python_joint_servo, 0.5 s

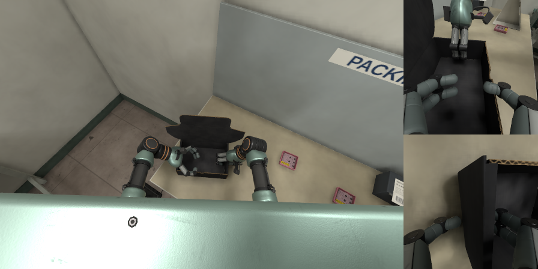R joints -4 -8 84 14 -80 -90, 388 -101 818, 2 37 -93, 5 93 37, 31, tips 0 -24 129, 12 24 130, -12 24 130. L joints -4 -3 81 53 -85 -12, 363 28 877, -6 -82 -57, -100 5 2, 41, tips 0 29 130, 12 -29 130, -12 -29 131. Torso joints 886. Base. Head 2 62. Camera 114 3 1629, 47 1 -88, 3 -100 0
right.servo_j([-0.069, -0.133, 1.474, 0.246, -1.393, -1.570])
right.gripper.move(0.031)
right.move_thumb(0.000, -0.024, 0.129)
right.move_index(0.012, 0.024, 0.130)
right.move_middle(-0.012, 0.024, 0.130)
left.servo_j([-0.074, -0.045, 1.408, 0.918, -1.485, -0.201])
left.gripper.move(0.041)
left.move_thumb(0.000, 0.029, 0.130)
left.move_index(0.012, -0.029, 0.130)
left.move_middle(-0.012, -0.029, 0.131)
torso.move(0.886)
base.move(0.000, 0.000, 0.000)
head.move(0.032, 1.084)

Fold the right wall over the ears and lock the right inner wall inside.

right.servo_j([-0.069, -0.138, 1.477, 0.232, -1.397, -1.567])
right.gripper.move(0.023)
right.move_thumb(0.000, -0.020, 0.129)
right.move_index(0.012, 0.020, 0.130)
right.move_middle(-0.012, 0.021, 0.131)
left.servo_j([-0.080, -0.044, 1.393, 0.921, -1.461, -0.237])
left.gripper.move(0.042)
left.move_thumb(0.000, 0.030, 0.131)
left.move_middle(-0.012, -0.030, 0.130)
